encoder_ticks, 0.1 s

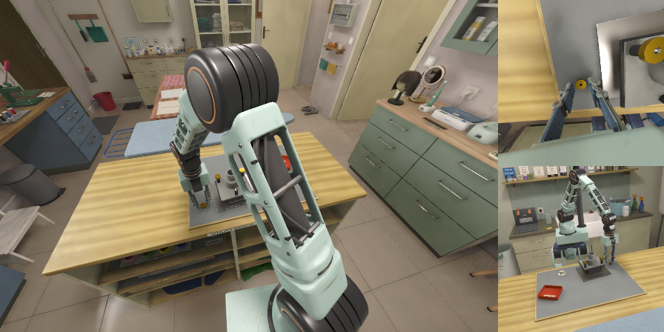R joints -28 33 3 106 -3 41 17, 441 249 43, 0 0 -100, 27 -96 0, 34. Torso joints 368. Base. Camera 1 122 649, 71 -11 -69, -16 -99 0
1726,2426,2087,3254,2019,2513,2245,34,368,0,0,2048

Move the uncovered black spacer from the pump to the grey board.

1723,2381,2081,3246,2029,2566,2271,34,368,0,0,2048
